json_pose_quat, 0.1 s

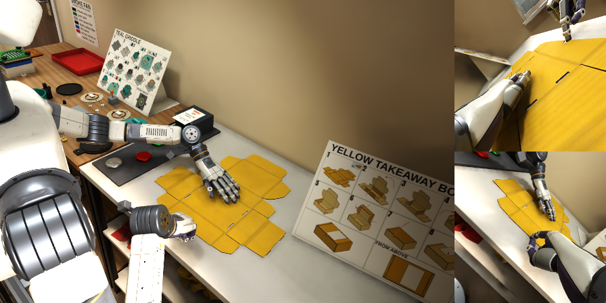R 348 -56 807, 1 0 -100, 91 41 1, 0, tips 33 78 95, 28 110 121, 5 40 64, -10 38 59, -22 38 54. L 566 82 764, 3 -26 -96, -8 96 -26, 29, tips 56 -104 74, 27 -144 97, 5 -153 102, -18 -145 97, -40 -123 85. Base. Camera 72 -609 1575, 50 64 -59, 81 -58 6
{"right": {"position": [0.348, -0.056, 0.807], "rotation": [0.002, 0.542, 0.841, 0.003], "gripper": 0.000, "thumb": [0.033, 0.078, 0.095], "index": [0.028, 0.110, 0.121], "middle": [0.005, 0.040, 0.064], "ring": [-0.010, 0.038, 0.059], "little": [-0.022, 0.038, 0.054]}, "left": {"position": [0.566, 0.082, 0.764], "rotation": [0.010, -0.044, 0.990, -0.132], "gripper": 0.029, "thumb": [0.056, -0.104, 0.074], "index": [0.027, -0.144, 0.097], "middle": [0.005, -0.153, 0.102], "ring": [-0.018, -0.145, 0.097], "little": [-0.040, -0.123, 0.085]}, "base": [0.000, 0.000, 0.000]}

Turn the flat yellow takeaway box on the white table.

{"right": {"position": [0.347, -0.042, 0.805], "rotation": [-0.001, 0.538, 0.843, -0.001], "index": [0.030, 0.108, 0.122], "ring": [-0.010, 0.037, 0.059]}, "left": {"position": [0.564, 0.076, 0.760], "rotation": [0.007, -0.043, 0.992, -0.122], "gripper": 0.027, "middle": [0.005, -0.148, 0.108], "ring": [-0.018, -0.144, 0.097]}}
